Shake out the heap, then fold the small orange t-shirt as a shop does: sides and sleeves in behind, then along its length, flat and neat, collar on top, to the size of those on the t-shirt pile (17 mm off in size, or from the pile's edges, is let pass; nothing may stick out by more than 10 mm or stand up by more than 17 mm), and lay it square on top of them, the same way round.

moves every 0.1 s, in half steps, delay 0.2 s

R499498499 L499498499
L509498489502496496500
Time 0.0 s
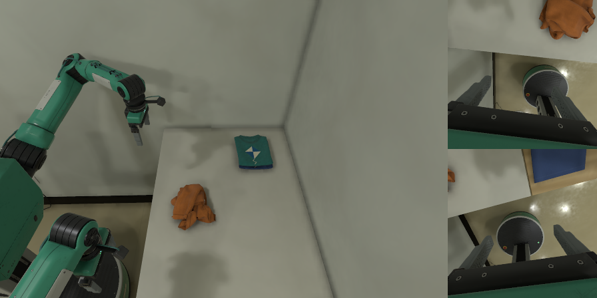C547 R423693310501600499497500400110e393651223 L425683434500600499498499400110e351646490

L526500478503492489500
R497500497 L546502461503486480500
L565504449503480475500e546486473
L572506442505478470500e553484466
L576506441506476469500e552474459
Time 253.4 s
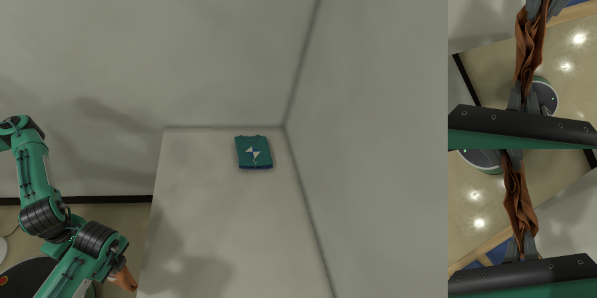C547 R428699310491600504537500593008e392657226 L402700321510599496463500407006e339650397

hold
hold
hold
hold
hold
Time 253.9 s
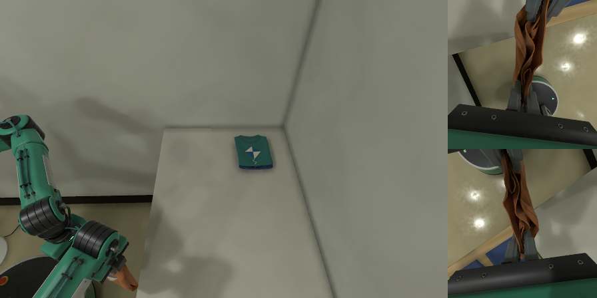C547 R428699310491600504537500593008e392657226 L402700321510599496463500407006e339650397

hold
hold
B502499501
B506497503
B512495505
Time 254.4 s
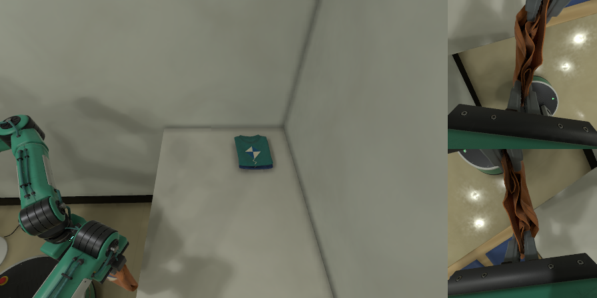C547 R428699311491600504537500593008e393657226 L402699321510599496463500407006e340650397

B517492507
B522490510
B527488512
B533486514
B537484516
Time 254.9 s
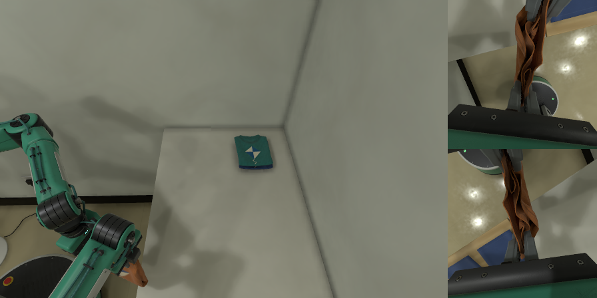C547 R440699317491600503534500594008e407657232 L413700327510599497466500406006e348650401

L499498501 B541482518
B545481520
B548479522
B551478523
B554477524
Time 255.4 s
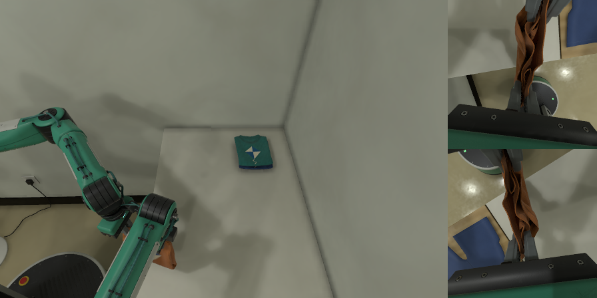C547 R464699333491600503527500596008e437657246 L437700341510599497473500404006e367650410

B556476524
B558475526
B560474527
B561474527
B561474526
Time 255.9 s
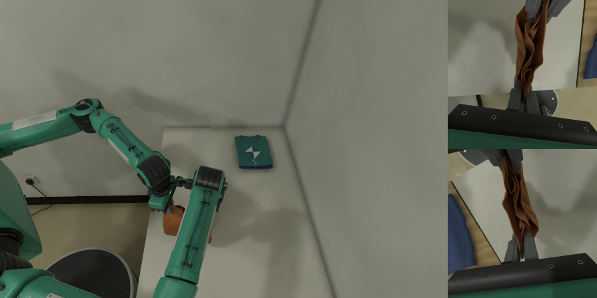C547 R495699358490600502518500598008e477657268 L467699363510599498482500402006e391650425

B561474526
B560474527
B558475526
B556476525
B555477524
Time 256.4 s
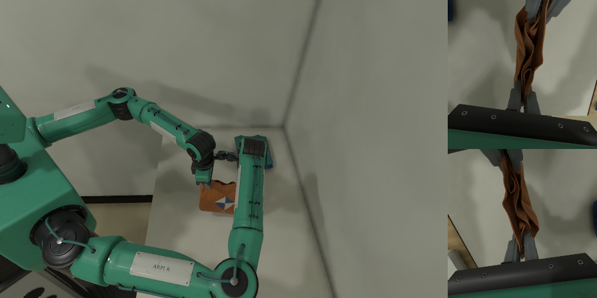C547 R525699387490600501508500600008e516657296 L497700389510599499492500400006e415650444

B552478523
B550478522
B546480520
B542482519
B538484517
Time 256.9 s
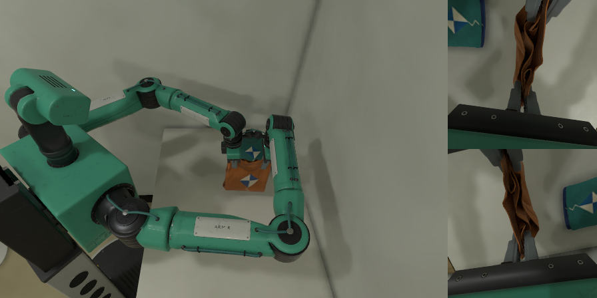C547 R549699414490600500499500600008e547657322 L520700414510599500501500400006e434650461

B534485515
R496496498 B529487513
B524489511
B518492508
B513494506
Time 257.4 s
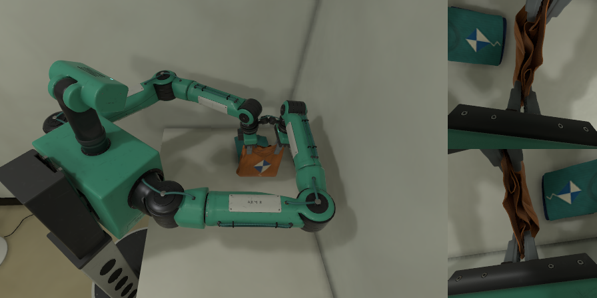C547 R562699432490600499494500600008e566657340 L534700431510599501506500400006e444650473

B508496503
hold
hold
hold
hold
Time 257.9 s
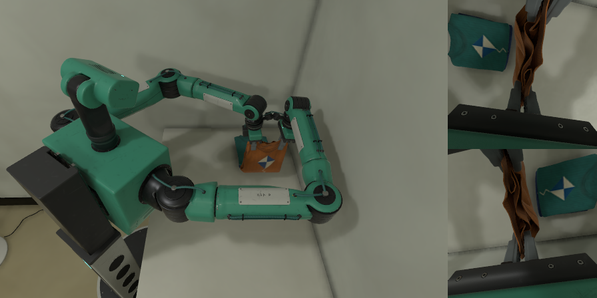C547 R565699436490600499493500600008e570657344 L536699434510599501507500400006e447650475

hold
hold
hold
hold
hold
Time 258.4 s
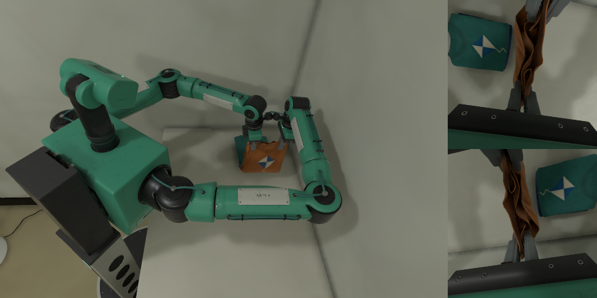C547 R565699436490600499493500600008e570657344 L536700434510599501507500400006e447650475

hold
hold
hold
hold
hold
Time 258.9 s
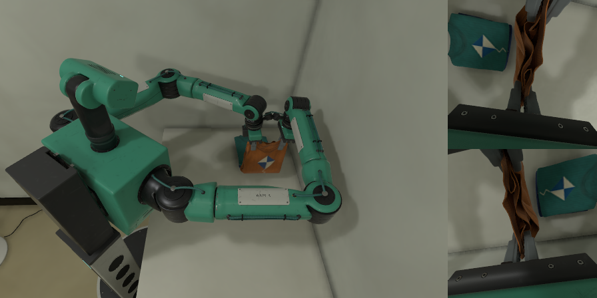C547 R565699436490600499493500600008e569657344 L536700434510599501507500400006e447650475

hold
R494500508 L494500506
R493506518 L493504513500498500500
R491510525500498500500 L491510520
R489514529 L492512524500498500500
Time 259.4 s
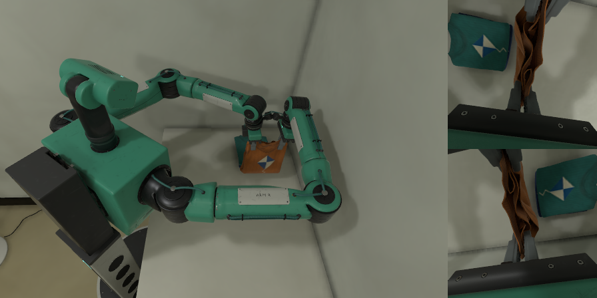C547 R564700438490600499493500600008e570657346 L536700435510599501508500400006e446651476

R491514528500498500500 L492514521500498500500
R492514524500498500500 L493514518
R494514520 L494514517500498500500
R495516515 L495514515
R494516514 L495516513
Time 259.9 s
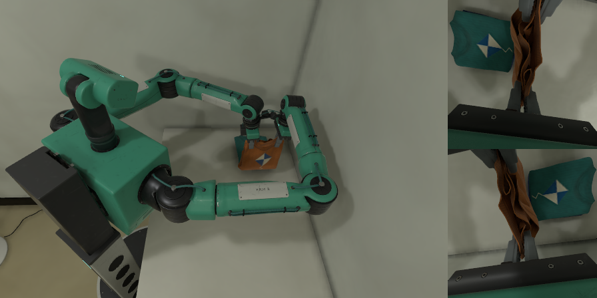C547 R563704445490599499491500600008e570658353 L535704441510600501509500400006e444653479

R495514513 L495516513
R497510508 L496512510
R497506503 L497506506
R497502500
hold
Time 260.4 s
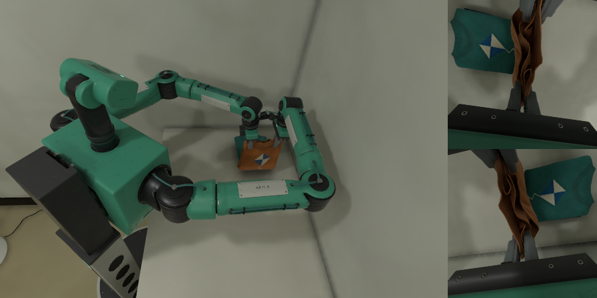C547 R562708448490599499491500600008e569660355 L534709444510600501509500400006e443656481

L496498498
hold
hold
hold
hold
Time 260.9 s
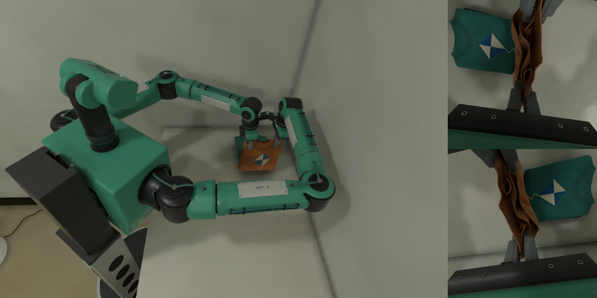C547 R562709448490599499491500600008e569660355 L534709444510600501509500400006e443656481

hold
hold
hold
R497498500 L497498500
R497500500 L499500501
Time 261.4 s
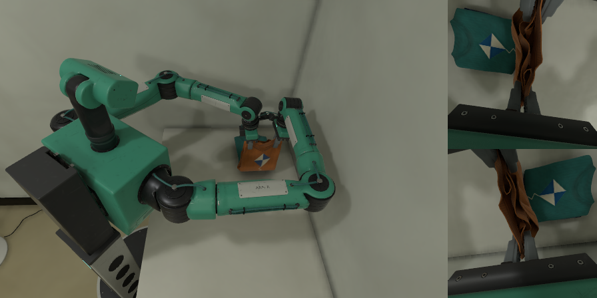C547 R562709448490599499491500600008e569660355 L534709444510600501509500400006e443656481

R499502501 L499502501
R498504504 L500504503
R498506507 L500506506
R498506510 L498506510
R497504514499498499500 L497506514497498500500
